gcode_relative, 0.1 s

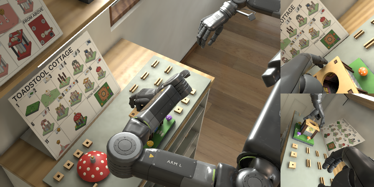R 407 -398 1042, 13 28 -95, 40 86 31, 32, tips 15 24 124, 24 71 125, 7 70 125, -10 41 66, -22 39 59. L 448 2 990, 2 9 -100, -100 0 -2, 96, tips 15 13 122, 24 -106 124, 6 -106 125, -10 -41 59, -22 -41 53. Base. Camera 41 686 2014, 35 -55 -76, -84 -54 0

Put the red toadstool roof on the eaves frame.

T1 G91 G1 X0.0 Y0.0 Z0.0 A0.0 B0.0 C0.0 S32.0
T2 G91 G1 X0.1 Y0.0 Z6.3
T2 M100 (thumb) -0.4 -0.3 0.9
T2 M100 (ring) 0.1 1.4 1.3
T2 M100 (little) -0.1 0.4 1.3
